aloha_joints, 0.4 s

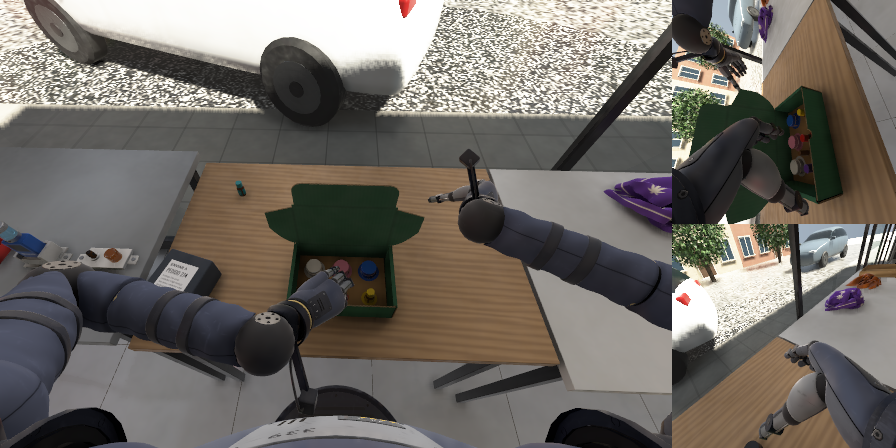R joints 42 55 -67 115 4 -79 147, 578 -279 197, 65 27 -71, 38 -93 0, 96, tips 15 -12 123, 21 106 124, 4 107 125, -12 107 122, -28 101 104. L joints 48 34 -100 138 -2 -84 33, 333 36 147, 44 24 -87, -47 88 1, 96, tips 15 12 123, 21 -104 125, 4 -106 125, -13 -107 121, -28 -104 102. Torso joints 805. Base. Head 0 54. Camera 121 0 706, 58 0 -81, 0 -100 0
[0.842, 0.586, -1.737, 2.408, -0.032, -1.467, 0.583, 1.00, 0.015, 0.012, 0.123, 0.021, -0.104, 0.125, 0.004, -0.106, 0.125, -0.013, -0.107, 0.121, -0.028, -0.104, 0.102, 0.740, 0.953, -1.161, 2.003, 0.067, -1.387, 2.570, 1.00, 0.015, -0.012, 0.123, 0.021, 0.106, 0.124, 0.004, 0.107, 0.125, -0.012, 0.107, 0.122, -0.028, 0.101, 0.104, 0.805, 0.000, 0.000, 0.000, 0.001, 0.950]

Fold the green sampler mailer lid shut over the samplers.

[0.846, 0.590, -1.732, 2.400, -0.022, -1.454, 0.582, 1.00, 0.015, 0.012, 0.123, 0.021, -0.106, 0.124, 0.004, -0.106, 0.125, -0.013, -0.107, 0.121, -0.028, -0.104, 0.102, 0.743, 0.945, -1.162, 1.987, 0.070, -1.381, 2.565, 1.00, 0.015, -0.012, 0.123, 0.020, 0.105, 0.124, 0.004, 0.107, 0.125, -0.012, 0.107, 0.122, -0.028, 0.104, 0.102, 0.805, -0.059, 0.000, -0.001, 0.000, 0.948]
